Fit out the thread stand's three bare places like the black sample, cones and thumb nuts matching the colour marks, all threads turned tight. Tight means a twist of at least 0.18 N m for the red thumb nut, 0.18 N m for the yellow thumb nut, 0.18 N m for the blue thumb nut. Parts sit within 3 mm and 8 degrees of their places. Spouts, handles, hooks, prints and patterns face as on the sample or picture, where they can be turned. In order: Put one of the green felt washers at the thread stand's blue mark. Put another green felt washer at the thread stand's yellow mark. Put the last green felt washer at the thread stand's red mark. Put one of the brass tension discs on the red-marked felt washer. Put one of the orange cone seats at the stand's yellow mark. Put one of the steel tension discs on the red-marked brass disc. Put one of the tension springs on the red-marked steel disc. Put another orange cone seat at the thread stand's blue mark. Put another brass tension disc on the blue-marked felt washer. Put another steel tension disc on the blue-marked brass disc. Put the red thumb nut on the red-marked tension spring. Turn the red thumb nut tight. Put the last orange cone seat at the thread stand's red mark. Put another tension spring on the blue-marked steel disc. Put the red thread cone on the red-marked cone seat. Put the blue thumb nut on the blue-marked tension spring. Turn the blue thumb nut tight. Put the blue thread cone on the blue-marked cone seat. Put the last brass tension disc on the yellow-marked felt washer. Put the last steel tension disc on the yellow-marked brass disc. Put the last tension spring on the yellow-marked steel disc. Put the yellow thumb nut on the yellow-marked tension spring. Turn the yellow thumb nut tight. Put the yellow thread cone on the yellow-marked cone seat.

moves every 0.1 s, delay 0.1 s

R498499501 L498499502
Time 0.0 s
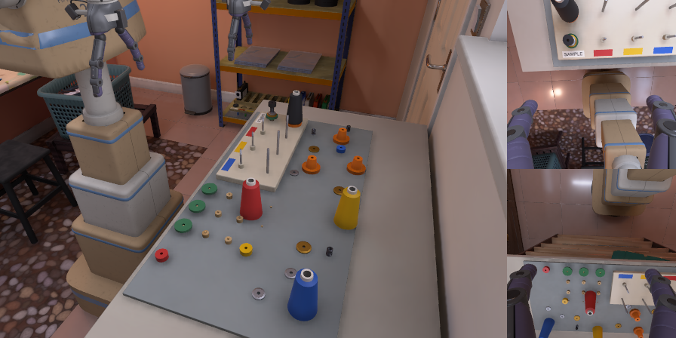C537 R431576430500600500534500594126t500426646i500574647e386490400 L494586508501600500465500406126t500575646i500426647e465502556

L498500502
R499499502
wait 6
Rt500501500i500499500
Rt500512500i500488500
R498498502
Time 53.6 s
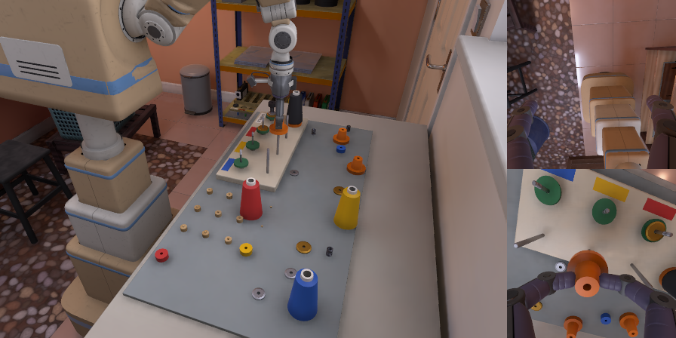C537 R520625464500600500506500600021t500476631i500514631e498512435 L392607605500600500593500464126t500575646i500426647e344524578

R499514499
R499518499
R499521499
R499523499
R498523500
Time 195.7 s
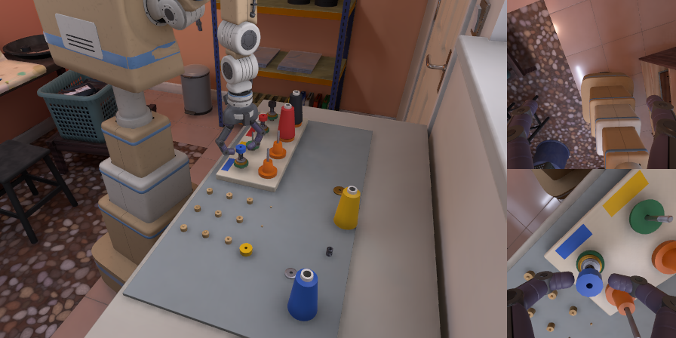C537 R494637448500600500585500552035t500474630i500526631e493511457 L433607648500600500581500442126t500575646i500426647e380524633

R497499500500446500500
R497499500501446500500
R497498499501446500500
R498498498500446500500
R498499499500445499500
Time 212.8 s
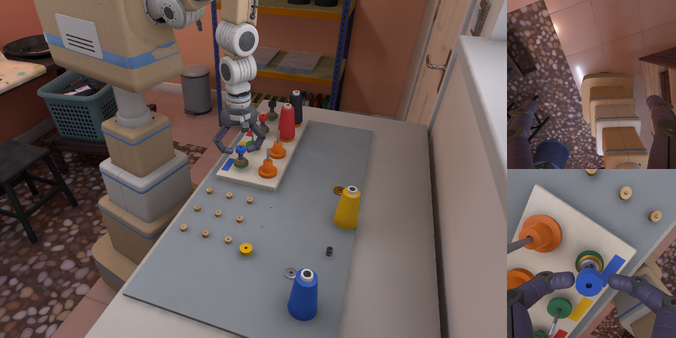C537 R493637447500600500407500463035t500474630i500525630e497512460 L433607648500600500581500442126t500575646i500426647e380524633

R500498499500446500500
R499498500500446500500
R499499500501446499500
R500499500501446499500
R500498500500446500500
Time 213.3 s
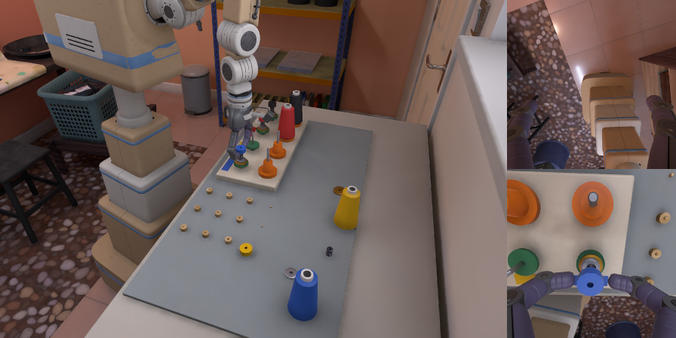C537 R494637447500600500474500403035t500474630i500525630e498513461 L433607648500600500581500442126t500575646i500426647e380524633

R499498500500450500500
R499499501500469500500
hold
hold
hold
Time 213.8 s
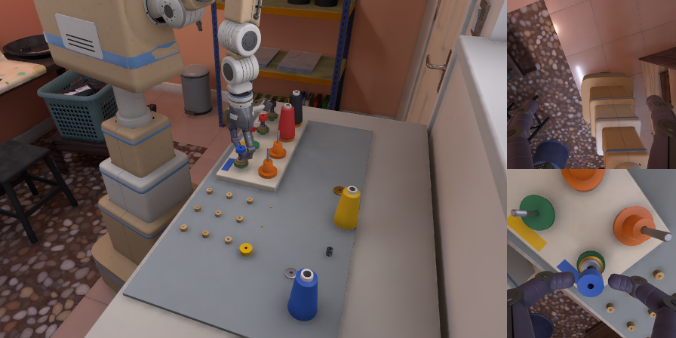C537 R494637447499600500541500409035t500474630i500525630e500513462 L433607648500600500581500442126t500575646i500426647e380524633

Rt500505500i500495500
R498499499500501500500
R498499499500502500500
R499498500500503500500t500498500i500495500
R499498500500504499500i500495500
R498499499500509499500
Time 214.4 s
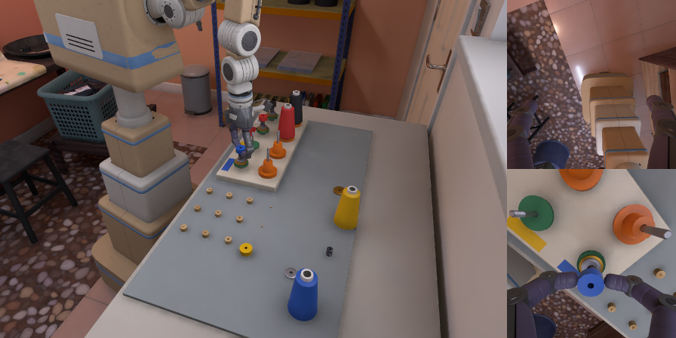C537 R494637447499600500538500408026t500478630i500521630e500513462 L433607648500600500581500442126t500575646i500426647e380524633

R498499499500527500500t500504498i500495497
R498499500500545500500t500508496i500490494
R498498500500553500500t500512495i500484491
R497498500500555500500
R497498500500554500500t500510496i500483492
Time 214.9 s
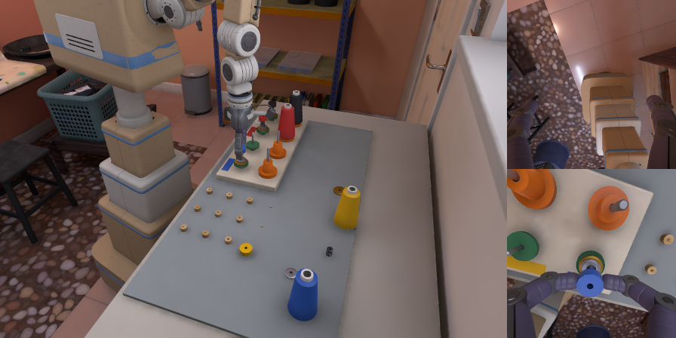C537 R494637447500600500470500405020t500480629i500517629e498513461 L433607648500600500581500442126t500575646i500426647e380524633

R497498500500554500500t500511496
R497498500500554500500
R497498500500554500500t500511495i500483491
R497499501500554500500
R497499501500555500500
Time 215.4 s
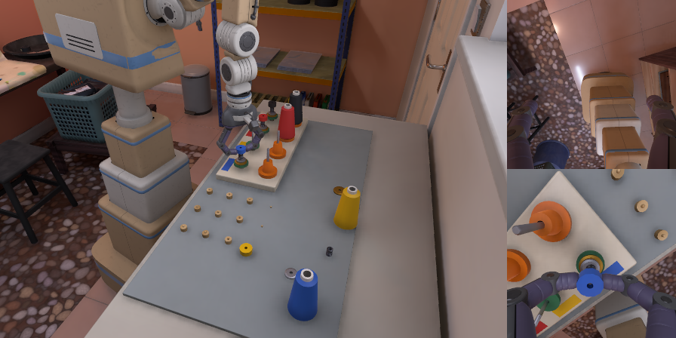C537 R493637447500600501406500467020t500480629i500517630e497512459 L433607648500600500581500442126t500575646i500426647e380524633

R497499501500555500500
R497499501500555500500
R498499502500554500500
R498499502500555500500
R498499502500555500500
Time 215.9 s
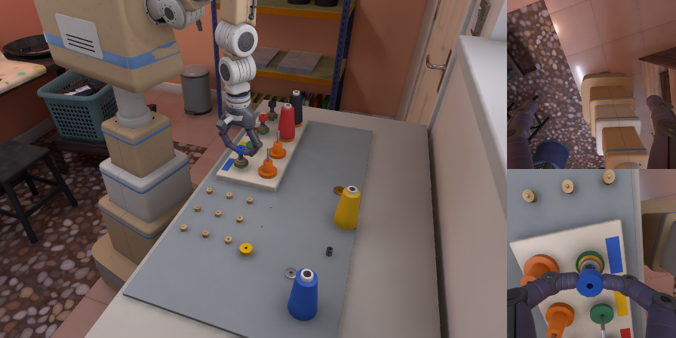C537 R493637447500600500423500564020t500480629i500516630e495512458 L433607648500600500581500442126t500575646i500426647e380524633

R499499502500555500500
R499499502500555500500
R499499501500555500500
R500499501500555500500
R500499501500555500500
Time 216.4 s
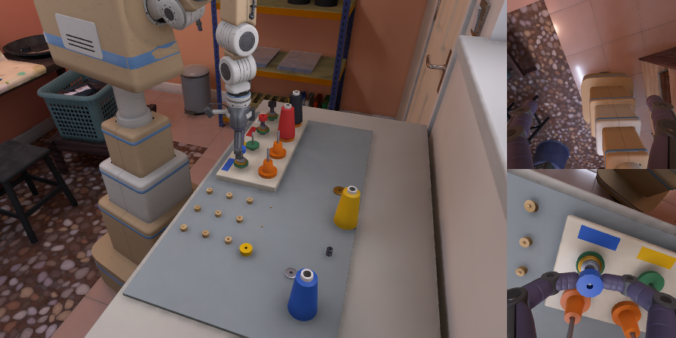C537 R493637448500600499516501599019t500480629i500516630e494512458 L433607648500600500581500442126t500575646i500426647e380524633

R500499501501555500500
R500499500501555499500
R500499500500555499500
R500499500500555500500
R499499499500555500500
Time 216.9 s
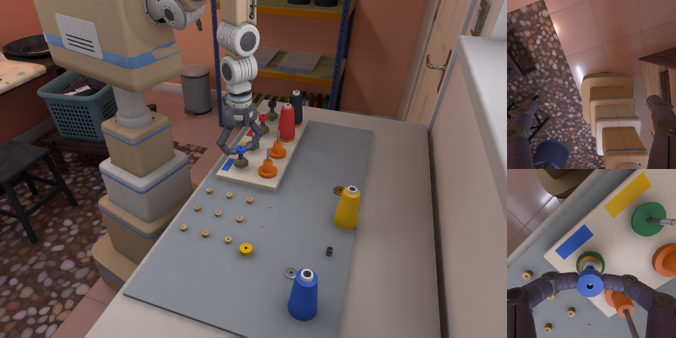C537 R494637448500600500593500536020t500480629i500516630e493511457 L433607648500600500581500442126t500575646i500426647e380524633

R499499499500556500500
R499499499500554500500
R499498499500551500500
R499498499500532500500
hold
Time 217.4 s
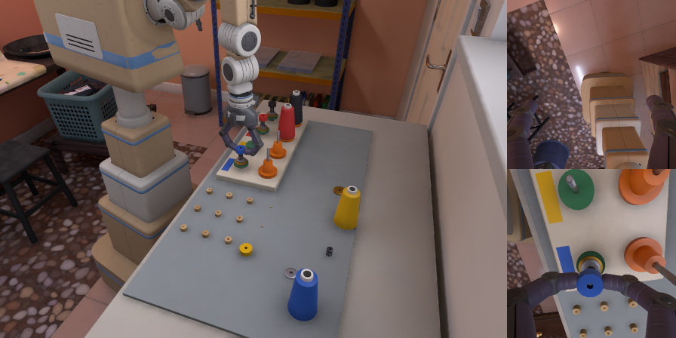C537 R494637447499600500580501439020t500480629i500517630e492511456 L433607648500600500581500442126t500575646i500426647e380524633

hold
hold
R498499500500498500500t500506497i500491496
R499499500500495500500t500501500i500499500
R499499500500491499500t500498500i500502500
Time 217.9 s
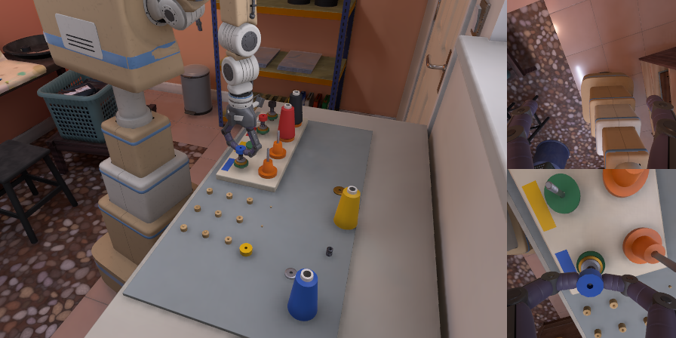C537 R494637447499600500574501433020t500480629i500517630e491511456 L433607648500600500581500442126t500575646i500426647e380524633

R499499500500486499500t500496500i500503500
R498499500500470500500t500493500i500507500
R498499500500454500500t500493500i500508500
R498499500500448500500t500498500i500506500
R498498500500446500500i500502500
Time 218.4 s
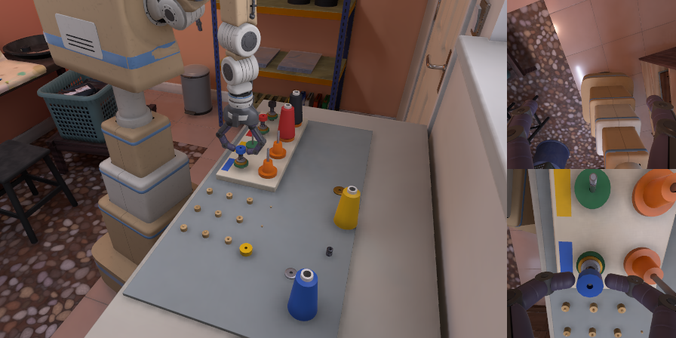C537 R494638447500600500597500474033t500473630i500523630e492511456 L433607648500600500581500442126t500575646i500426647e380524633

R498498501500446500500
R497499501500446500500
R497499500500445500500
R497499499500445500500
R497499500500446499500
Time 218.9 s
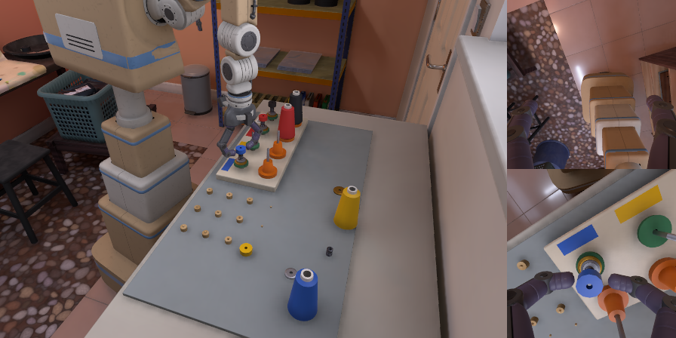C537 R494637448500600500573501569035t500474630i500526630e494512457 L433607648500600500581500442126t500575646i500426647e380524633

R498499500500445499500
R498498499500445500500
R498498499500447500500
R498499499500446500500
R497499498500446500500
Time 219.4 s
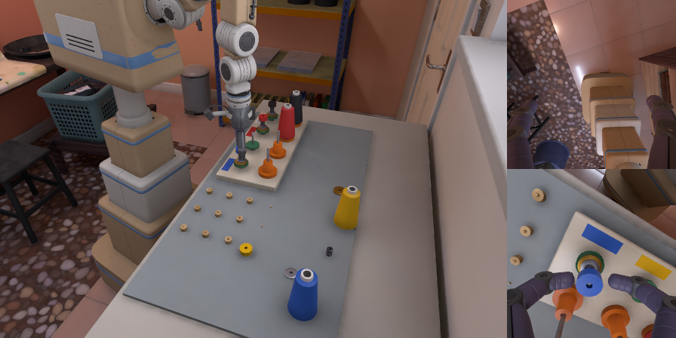C537 R493638448500600500469500595035t500474630i500526630e495512458 L433607648500600500581500442126t500575646i500426647e380524633

R498499498500446500500
R499499499500446500500
R499499499500446500500
R499498499500446500500
R499498498500445500500
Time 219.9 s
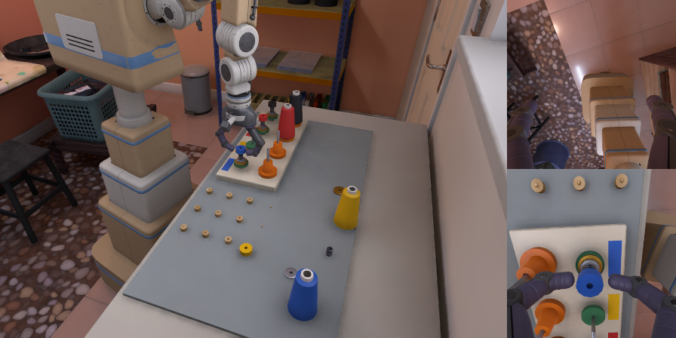C537 R493638447500600500406500534035t500474630i500526630e496512459 L433607648500600500581500442126t500575646i500426647e380524633

R499499499500447499500
R499499499500446499500
R499499499500446500500
R500499499500445500500
R500499500500445500500
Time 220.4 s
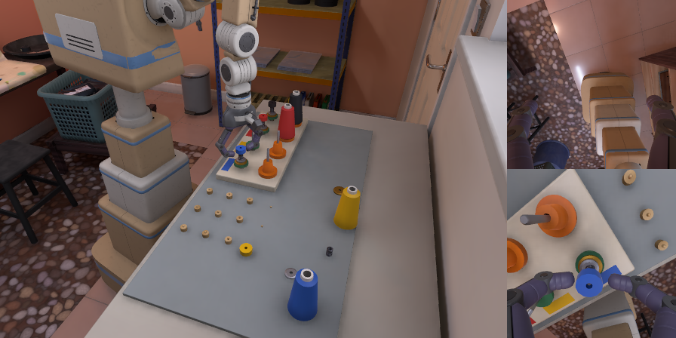C537 R493638447500600500422500437035t500474630i500526630e498513460 L433607648500600500581500442126t500575646i500426647e380524633

R500498500500446500500
R500498500500446500500
R499499500501446500500
R499499501501449500500
R499499500500470500500
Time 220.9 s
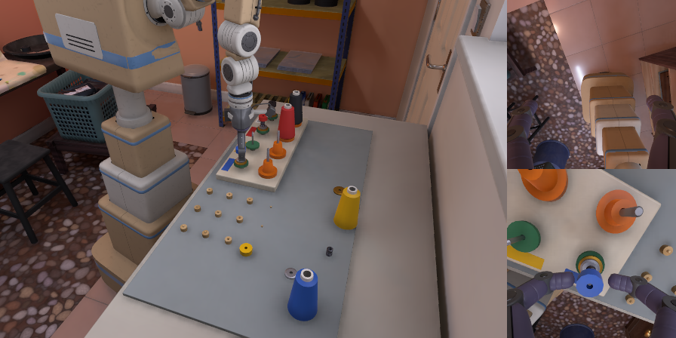C537 R494638447499600500515500401035t500474630i500526630e500513461 L433607648500600500581500442126t500575646i500426647e380524633

R499499500500489500500
hold
hold
Rt500506500i500495500
R498498500500501499500
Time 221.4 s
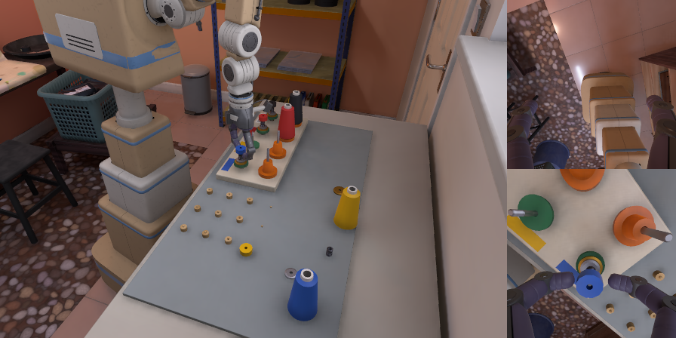C537 R494638447499600500541500409035t500474630i500525630e500514462 L433607648500600500581500442126t500575646i500426647e380524633

R498498500500502499500i500495500
R498499499500503500500t500497500i500495500
R499499499500505500500i500495500
R499499499500509500500t500498500i500499500
R498499499500525500500t500505498i500494497
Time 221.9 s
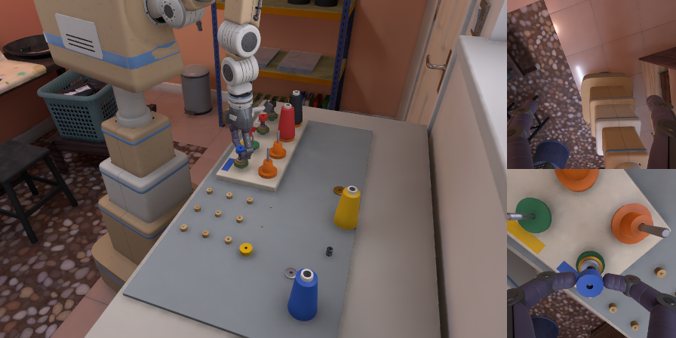C537 R494638447500600500533500406027t500475630i500519631e500513462 L433607648500600500581500442126t500575646i500426647e380524633

R497499500500542500500t500510496i500488493
R498498500500549500500t500512495i500484491
R498498499500552500500
R497498499500551500500t500511496i500483492
R497498500500551500500
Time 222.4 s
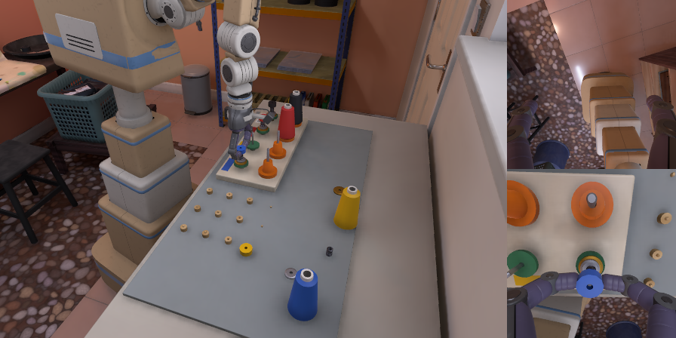C537 R494638447500600501456500410020t500480629i500516629e499513460 L433607648500600500581500442126t500575646i500426647e380524633

R497498500500553500500t500511495
R498498500500552500500i500483491
R498499500499551500500
R498499500499551500500
R498498501500552500500
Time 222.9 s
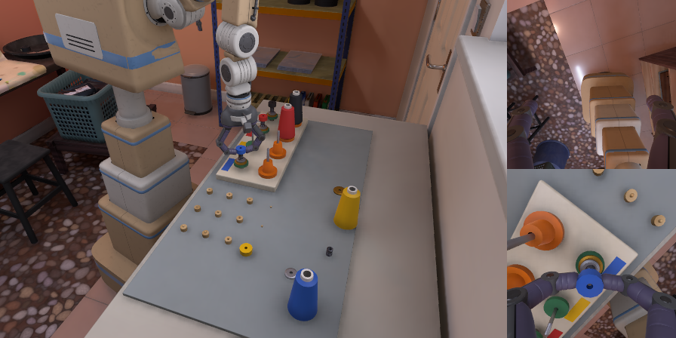C537 R493638447500600500401500487020t500480630i500516630e497513459 L433607648500600500581500442126t500575646i500426647e380524633

R498498501500552500500
R498499501500551500500
R498499501500551500500
R498498501500552500500
R498498501500552500500
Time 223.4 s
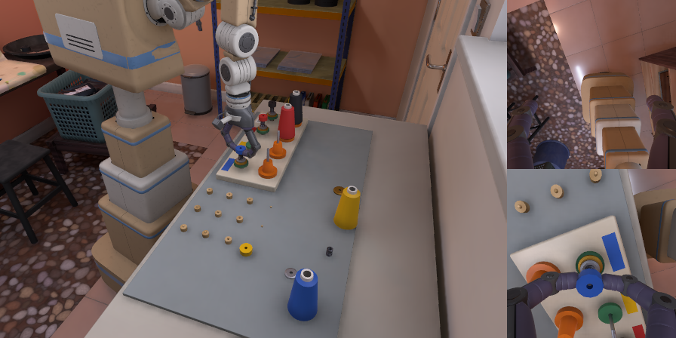C537 R493638447500600500434500575020t500480630i500516630e496512458 L433607648500600500581500442126t500575646i500426647e380524633

R499499501500552500500
R499499501500551500500
R499498501500552500500
R499498500500551500500
R499499500500552499500
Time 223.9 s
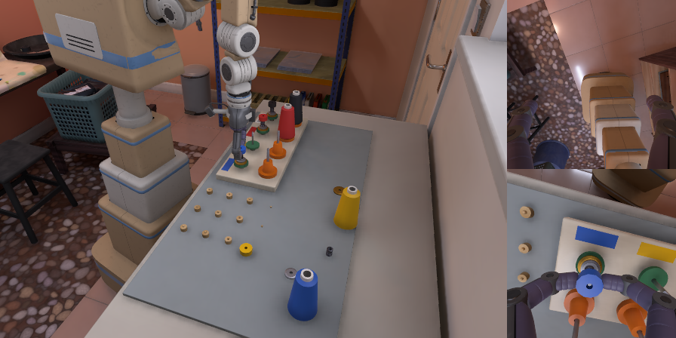C537 R493638448500600500525501597020t500480630i500516630e495512458 L433607648500600500581500442126t500575646i500426647e380524633

R499499500500549499500
R499498500500541500500
R499498500500534500500
R499499500500529500500
R499499500500528500500
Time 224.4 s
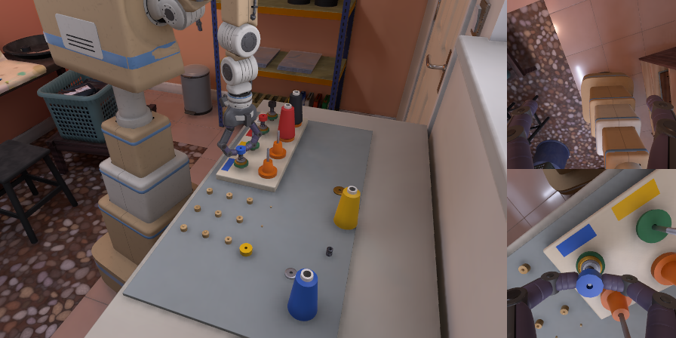C537 R494638448500600499586501550020t500480630i500516630e494512457 L433607648500600500581500442126t500575646i500426647e380524633

R499498500500528500500
R499498500500528499500
R499499499500528499500
R499499499500528500500
R499498500500529500500
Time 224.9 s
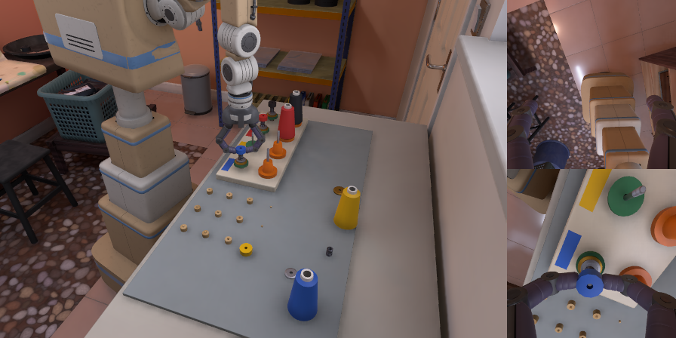C537 R494638447499600500600501494020t500480630i500516630e493512456 L433607648500600500581500442126t500575646i500426647e380524633

R499498500500528500500
R499499499500528499500
R499499499500527499500
R499498499500521500500
R499498500500514500500
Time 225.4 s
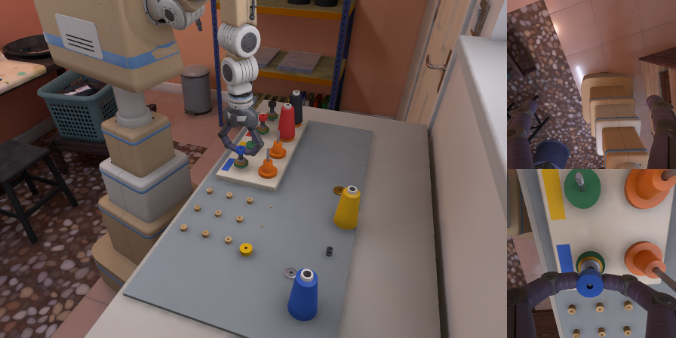C537 R494638447500600500586500448020t500480630i500516630e492512456 L433607648500600500581500442126t500575646i500426647e380524633

R499499500500510500500
R499499499500509500500
R499498499500510500500
R499499500500498500500
hold
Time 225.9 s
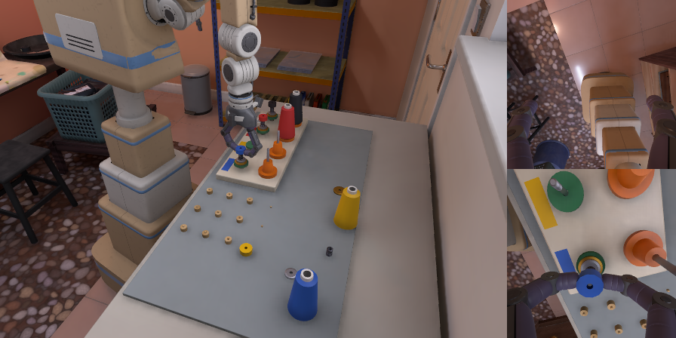C537 R494638447499600500579501439020t500480630i500516630e492512456 L433607648500600500581500442126t500575646i500426647e380524633

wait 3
Rt500508496i500488494
Rt500502499i500496499
Rt500499500i500501500
R498498500t500497500i500503500
Rt500495500i500506500
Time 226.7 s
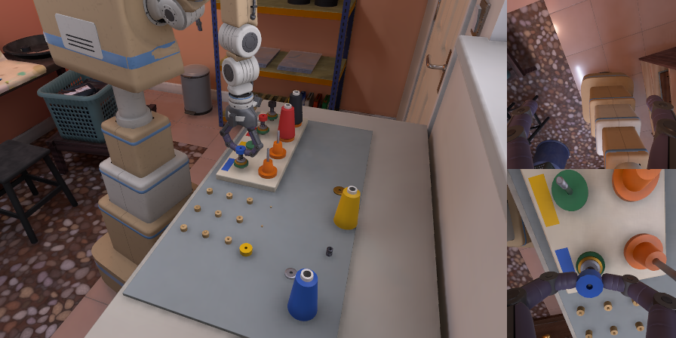C537 R494638447499600500581501441024t500478630i500518630e492512456 L433607648500600500581500442126t500575646i500426647e380524633

Rt500485503i500517502
Rt500488502
Rt500493502i500511502
Ri500504501
Rt500501500
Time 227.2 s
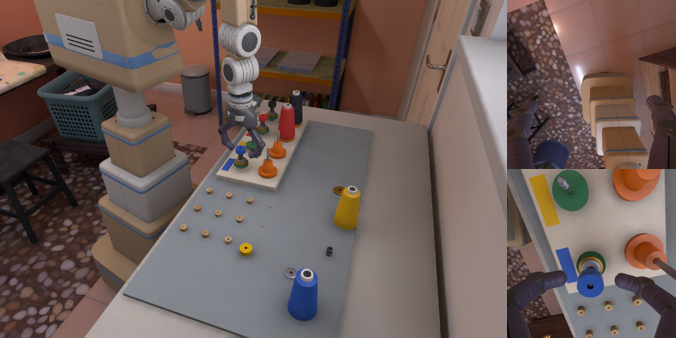C537 R494638447499600500581501441052t500465632i500534633e492512456 L433607648500600500581500442126t500575646i500426647e380524633

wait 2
R499496499
R500489497500499500500
R501483493500496499500
R504480480500490499500
R509481466500483499500
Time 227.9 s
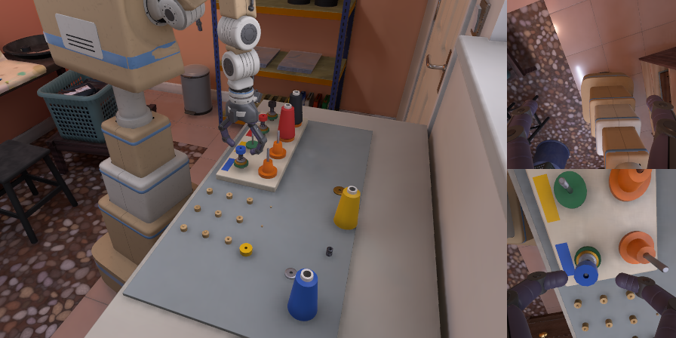C537 R495633445500600500583500445051t500466632i500534633e490508457 L433607648500600500581500442126t500575646i500426647e380524633

R512484458500479500500
R514488454500477500500
R514491452500475500500
R514492452500475500500
R514493452499476499500
